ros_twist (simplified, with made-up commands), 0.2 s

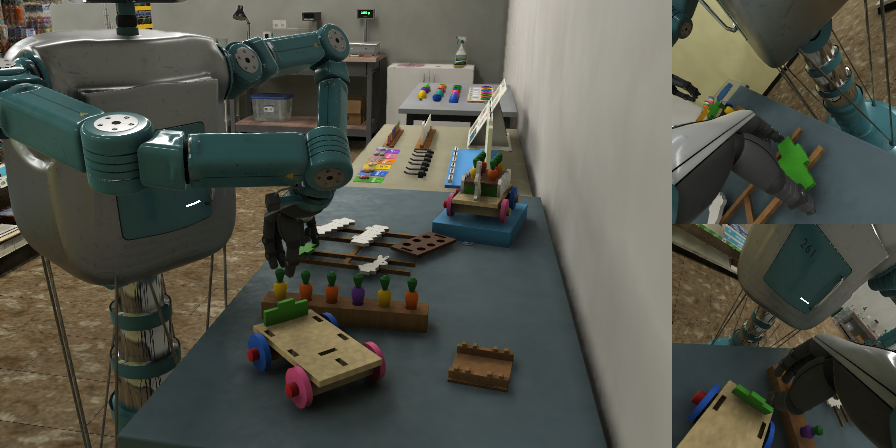R 435 2 1003, -3 0 -100, -95 31 3, 23, tips 15 28 125, 24 66 126, 7 66 125. L 165 324 870, 1 0 -100, -23 97 0, 61, tips 15 7 125, 15 -96 126, 6 -43 74. Base. Camera 1151 -682 1403, -63 71 -32, 75 66 0

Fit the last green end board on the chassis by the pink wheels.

right_twist: {linear: {x: 0.000, y: 0.000, z: 0.000}, angular: {x: 0.00, y: 0.00, z: 0.00}}
right_gripper: {position: 0.022}
right_thumb: {thumb_x: 0.000, thumb_y: 0.000, thumb_z: 0.000}
right_index: {index_x: 0.000, index_y: 0.000, index_z: 0.000}
right_middle: {middle_x: 0.000, middle_y: 0.000, middle_z: 0.000}
left_twist: {linear: {x: 0.000, y: 0.000, z: 0.000}, angular: {x: 0.00, y: 0.00, z: 0.00}}
left_gripper: {position: 0.058}
left_thumb: {thumb_x: 0.000, thumb_y: -0.016, thumb_z: -0.001}
left_index: {index_x: 0.000, index_y: 0.016, index_z: 0.002}
left_middle: {middle_x: 0.000, middle_y: 0.000, middle_z: 0.000}
cmd_vel: {linear: {x: 0.000, y: 0.000}, angular: {z: 0.00}}
